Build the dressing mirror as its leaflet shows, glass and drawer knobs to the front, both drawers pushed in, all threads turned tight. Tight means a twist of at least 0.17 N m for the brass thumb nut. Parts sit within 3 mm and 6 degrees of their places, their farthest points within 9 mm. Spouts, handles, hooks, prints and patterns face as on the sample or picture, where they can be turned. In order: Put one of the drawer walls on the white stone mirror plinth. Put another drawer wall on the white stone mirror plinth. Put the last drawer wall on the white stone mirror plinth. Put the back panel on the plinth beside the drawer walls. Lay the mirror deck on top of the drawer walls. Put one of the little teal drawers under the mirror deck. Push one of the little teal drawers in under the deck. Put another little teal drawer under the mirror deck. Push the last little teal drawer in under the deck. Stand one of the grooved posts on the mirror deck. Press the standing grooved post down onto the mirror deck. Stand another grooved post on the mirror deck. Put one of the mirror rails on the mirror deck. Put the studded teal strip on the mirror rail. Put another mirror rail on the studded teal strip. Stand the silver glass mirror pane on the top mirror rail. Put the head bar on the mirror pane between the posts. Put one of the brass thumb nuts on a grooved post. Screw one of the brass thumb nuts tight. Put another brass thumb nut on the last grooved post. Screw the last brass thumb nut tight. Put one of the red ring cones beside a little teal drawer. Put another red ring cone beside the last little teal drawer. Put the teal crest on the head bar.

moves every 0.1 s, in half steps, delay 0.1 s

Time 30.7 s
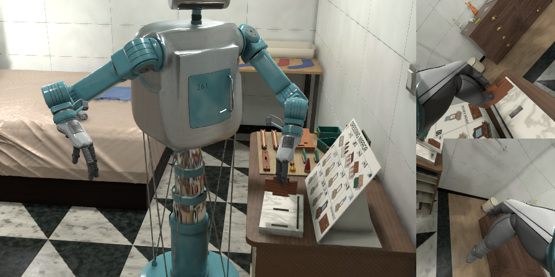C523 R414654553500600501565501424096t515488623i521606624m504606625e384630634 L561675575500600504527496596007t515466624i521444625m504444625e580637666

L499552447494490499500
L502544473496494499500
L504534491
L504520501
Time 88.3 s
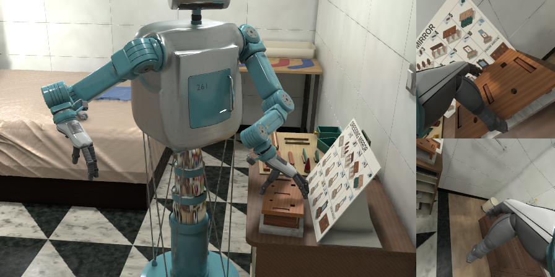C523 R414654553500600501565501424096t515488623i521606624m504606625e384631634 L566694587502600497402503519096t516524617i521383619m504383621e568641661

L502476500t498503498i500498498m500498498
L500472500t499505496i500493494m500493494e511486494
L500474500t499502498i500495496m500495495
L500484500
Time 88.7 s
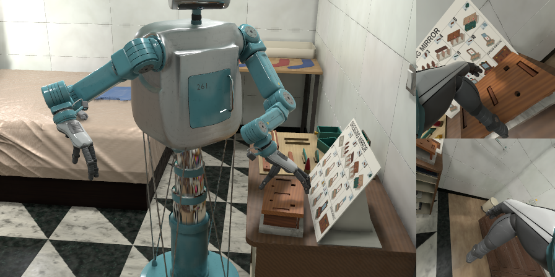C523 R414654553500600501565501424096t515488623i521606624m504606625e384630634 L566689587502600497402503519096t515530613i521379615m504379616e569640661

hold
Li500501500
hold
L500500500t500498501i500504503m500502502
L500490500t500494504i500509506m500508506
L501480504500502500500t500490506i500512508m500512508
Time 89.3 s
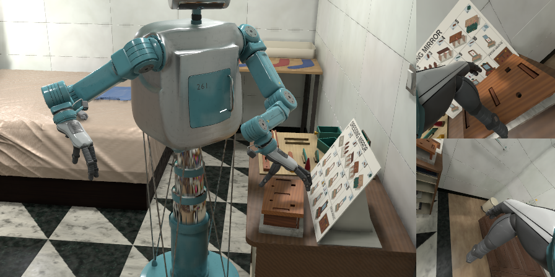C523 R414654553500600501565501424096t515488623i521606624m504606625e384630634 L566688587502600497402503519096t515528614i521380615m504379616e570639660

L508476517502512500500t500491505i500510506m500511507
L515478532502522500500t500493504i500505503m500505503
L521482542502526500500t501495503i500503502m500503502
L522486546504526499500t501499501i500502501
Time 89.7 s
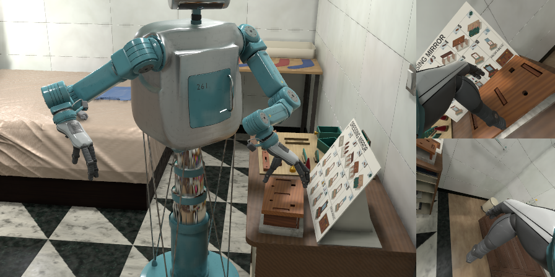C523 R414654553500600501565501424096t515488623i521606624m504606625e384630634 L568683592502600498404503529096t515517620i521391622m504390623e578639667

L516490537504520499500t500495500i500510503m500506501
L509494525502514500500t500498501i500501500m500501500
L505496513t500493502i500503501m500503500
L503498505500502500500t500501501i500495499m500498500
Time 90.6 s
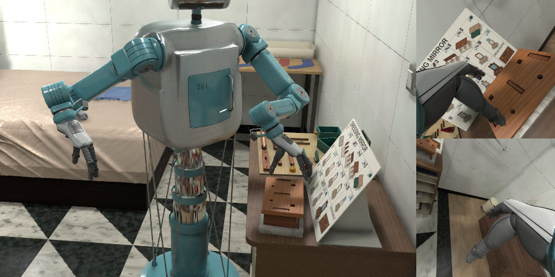C523 R414654553500600501565501424096t515488623i521606624m504606625e384630634 L571681599503600499409503542096t515515622i521392623m504392624e584639674

L500500498e472532510
Le450550517
Le441554519
Le434550518
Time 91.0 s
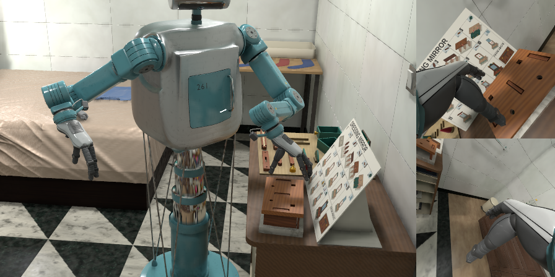C523 R414654553500600501565501424096t515488623i521606624m504606625e384631634 L571681599502600499409503542096t515515622i521392623m504392624e575648676

Le430544515
Le425538512
Le422534509
Le440522505
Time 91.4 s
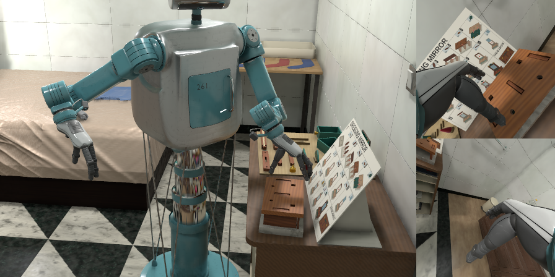C523 R414654553500600501565501424096t515488623i521606624m504606625e384630634 L571681599502600499409502542096t515515622i521392623m504392624e560656679

hold
L502500500
hold
L500500500
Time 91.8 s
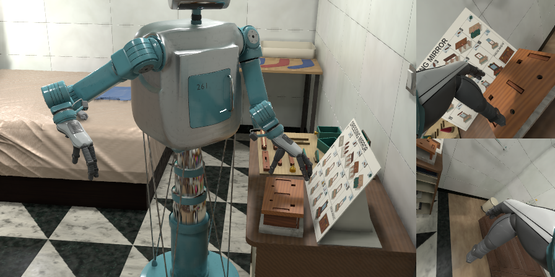C523 R414654553500600501565501424096t515488623i521606624m504606625e384630634 L571681599503600499409503542096t515515622i521392623m504392624e556657679

L500498502
L505492513502504500500
L512486528502510498500
L524480554502520498500
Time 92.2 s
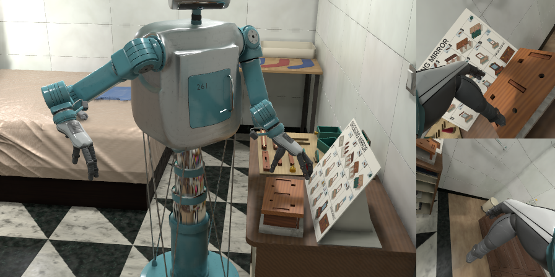C523 R414654553500600501565501424096t515488623i521606624m504606625e384630634 L572680601503600500410503544096t515515622i521392623m504392624e557657680

L535476576504528499500
L542476589508534500500
L543480593508536500500
L543484593508536500500
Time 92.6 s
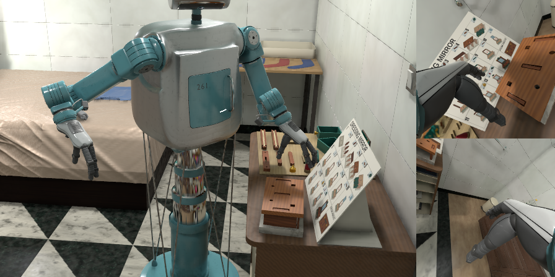C523 R414654553500600501565500424096t515488623i521606624m504606625e384630634 L579675617504600502422502562096t515515622i521392623m504392624e566659695

L544486591510536500500
L545488593510536500500e558460606
L545488593510534500500
L543490597510534500500
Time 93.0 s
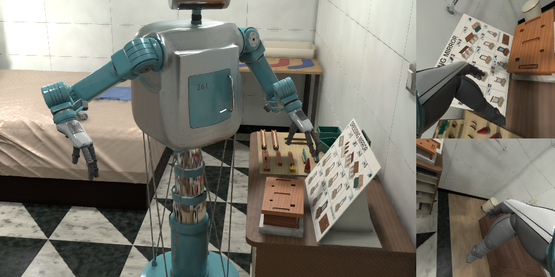C523 R414654553500600501565500424096t515488623i521606624m504606625e384631634 L588672637506600507441498581096t515515622i521392623m504392624e577653717

L543490597508532500500
L544492599508530498500
L546492599507528496500e511394618
L543492597507526494500e480416605
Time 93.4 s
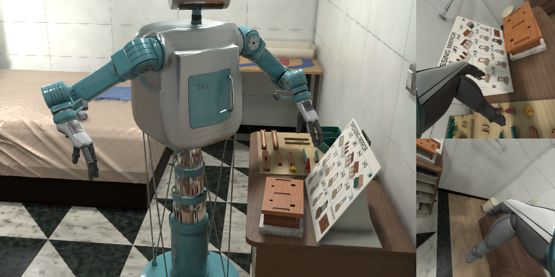C523 R414654553500600501565500424096t515488623i521606624m504606625e384631634 L598670658509599511462493592096t515515622i521392623m504392624e585637744

L543492597505524495500e454440590
L544494599503522495500e435460579
L546496600503518493500
L547496602502516491500
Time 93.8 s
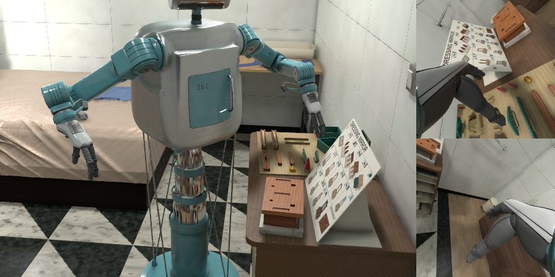C523 R414654553500600501565500424096t515488623i521606624m504606625e384631634 L607668679515598511478492597096t515515622i521392623m504392624e577623764

L547496604502516491500e422500537
L545498603500514492500e425514522
L544500601498512492500e435524510
L542504601499512494500e447526503
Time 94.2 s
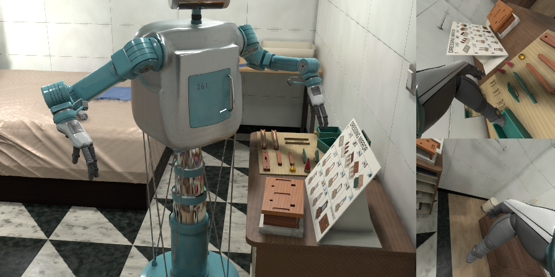C523 R414654553500600501565500424096t515488623i521606624m504606625e384630635 L617667701521597509488494599096t515515622i521392623m504392624e560622772

L542504601497512495500e464516502
L542506601496512493500
L542508601496510493500
L540512602496510493500
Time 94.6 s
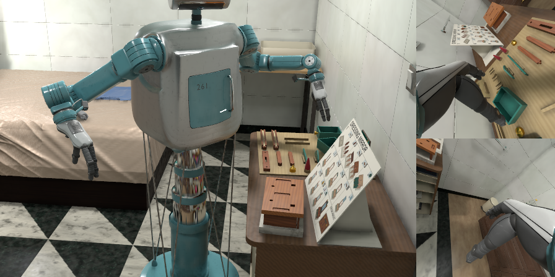C523 R414654553500600501565500424096t515488623i521606624m504606625e384631634 L626668722526596503497497600096t515515622i521392623m504392624e551625773

L540516600497510495500
L540524598499508494500
L539532596499508494500
L534548589499508494500
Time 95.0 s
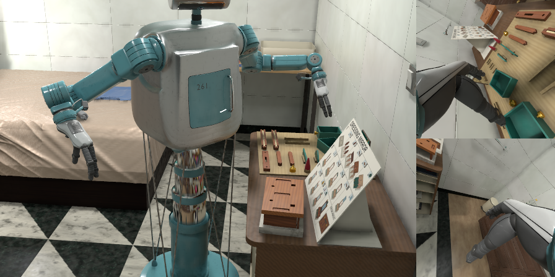C523 R414654553500600501565501424096t515488623i521606624m504606625e384631634 L634672743530595498503501600096t515515622i521392623m504392624e553626772

L529562578501506494500
L520574553503504495500
L511576530505504495500
L505558513
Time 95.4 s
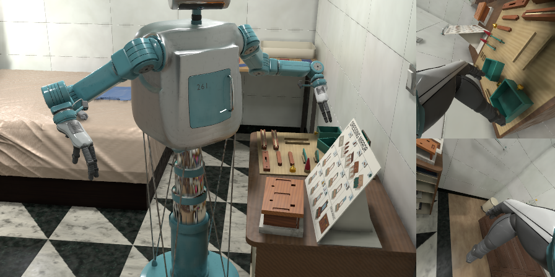C523 R414654553500600501565501424096t515488623i521606624m504606625e384631634 L639686757534594496508501600096t515515622i521392623m504392624e561628769

L501536504
L500518500
hold
hold
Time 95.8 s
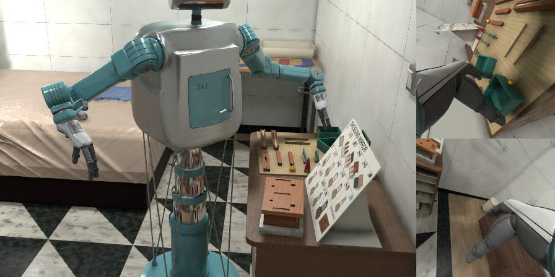C523 R414654553500600501565501424096t515488623i521606624m504606625e384631634 L640693758535594497509500600096t515515622i521392623m504392624e563630766

hold
hold
L500514500t500493502i500507502m500506501
L500530500t500488502i500513502m500511501
L502534500498500502500t500489502m500511501
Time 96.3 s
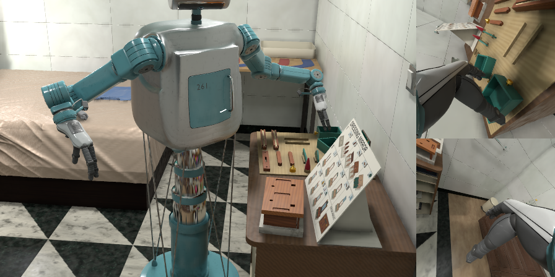C523 R414654553500600501565501424096t515488623i521606624m504606625e384631634 L640695758535594497509500600096t515511623i521397625m504395625e563631766

L502528500t500492501i500509500m500512500
L500518500t500495500m500505500
L498512500t499500500i500499500m500505500
L498510500t500496501i500503501m500501500
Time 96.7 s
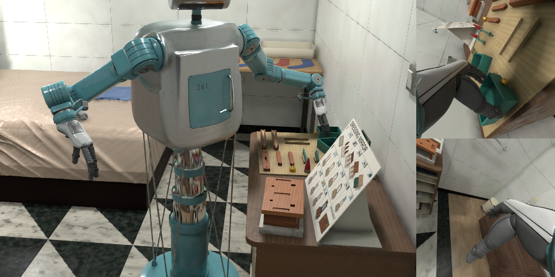C523 R414654553500600501565501424096t515488623i521606624m504606625e384631634 L640700758534594496509501600082t515503624i521406625m504406625e566632763

Lt501489502i500507501m500503500
Lt501482502i500511501m500505500
L500504500t501482501i500511501m500506500
L500504500m500507500
L500502500t502483501
hold
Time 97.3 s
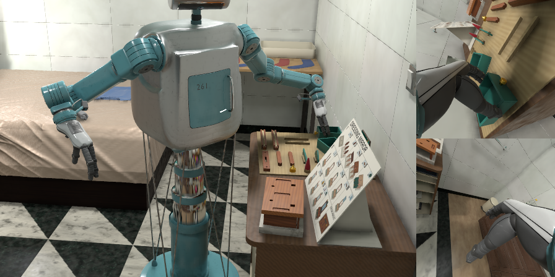C523 R414654553500600501565501424096t515488623i521606624m504606625e384631634 L640701758534594497509501600081t515502625i521406626m504406625e566633763

L500504500
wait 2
L500490500
L498472500
L498444490500504500500e481478525
L493424477500510498500e478472529
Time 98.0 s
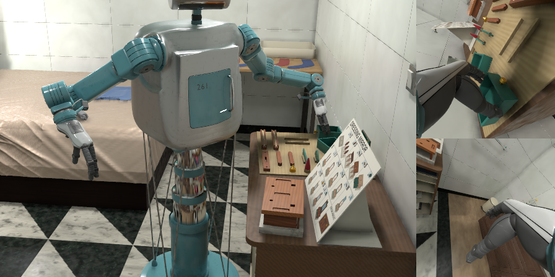C523 R414654553500600501565501424096t515488623i521606624m504606625e384631634 L640698758534594497508500600081t516502625i521406626m504406625e565632764

L486418456498514498500e473476526
L478424435496516499500
L472434420496516501500
L467444413496516501500
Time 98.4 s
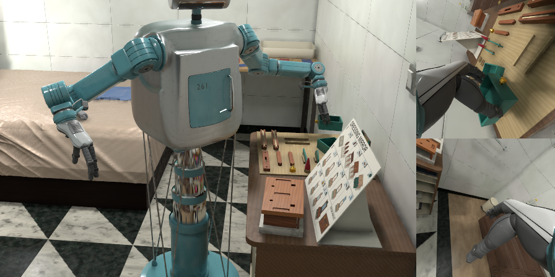C523 R414654553500600501565501424096t515488623i521606624m504606625e384630634 L637682749534594493517501598081t516502625i521406626m504406625e560627769

L464454408494516499500
L461462406494516499500t499483501
L461468404494516501500e494502501
L458472403494516501500
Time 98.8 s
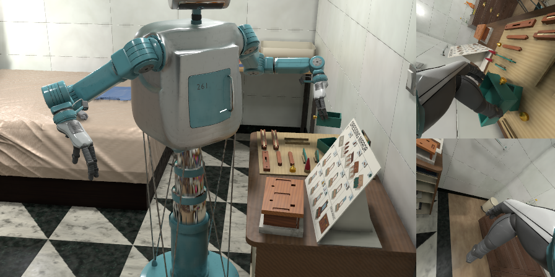C523 R414654553500600501565501424096t515488623i521606624m504606625e384630634 L630672730533593487529504596081t516502625i521406626m504406625e555628770

L457476403494516501500
L455478403494514501500
L455480403494512501500
L453482404494512501500e515504493
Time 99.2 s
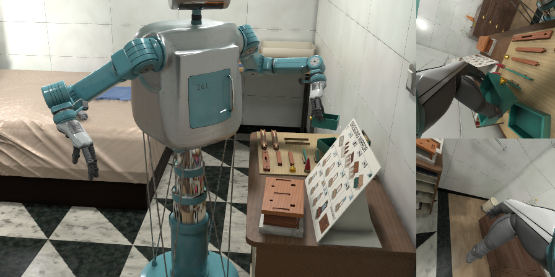C523 R414654553500600501565501424096t515488623i521606624m504606625e384631634 L619666706530593480540507591081t515502625i521406626m504406625e556629769

L451486404496510501500e521500493
L450488402496510501500e528502490
L450490402496508499500e533504485
L449492405496508499500
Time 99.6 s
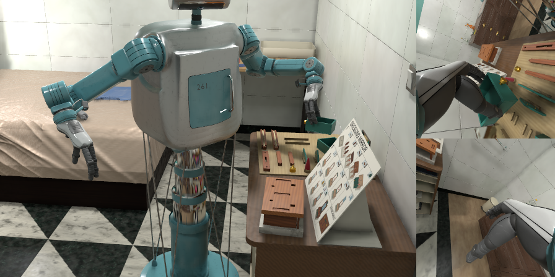C523 R414654553500600501565501424096t515488623i521606624m504606625e384631634 L610663688528593476545509589081t515502625i521406626m504406625e560629768

L447492405
L447494405498504500500
L446494403500504500500
L444496404e563514443
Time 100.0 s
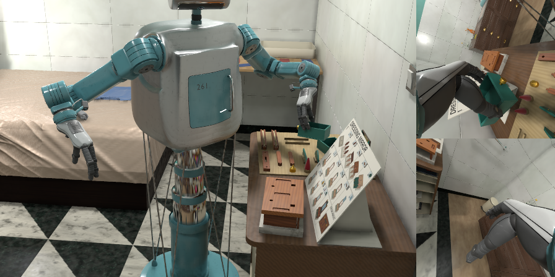C523 R414654553500600501565501424096t515488623i521606624m504606625e384630634 L599662667527592473549510587081t515502625i521406626m504406625e571629763

L443498406500500498500e552532427
L446500411e536548419
L467500444
L489498478
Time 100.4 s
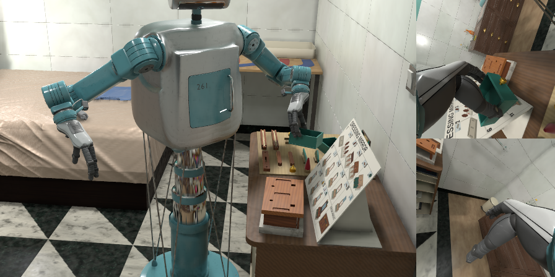C523 R414654553500600501565501424096t515488623i521606624m504606625e384630634 L587661648528592474550509586081t515502625i521406626m504406625e582635748

L500500498
hold
L497502495
L475504462500500498500
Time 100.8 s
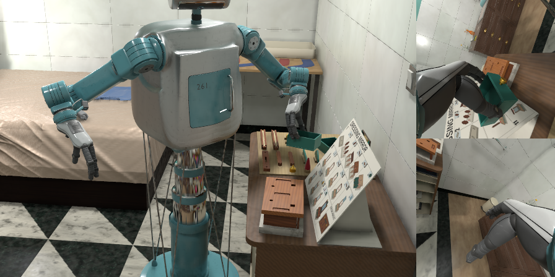C523 R414654553500600501565501424096t515488623i521606624m504606625e384630634 L585661645528592473550510586081t515502625i521406626m504406625e583637745

L452506429501498496500
L437504409501496496500
L435504408502494498500e473566373
L433504410502492498500e461556375
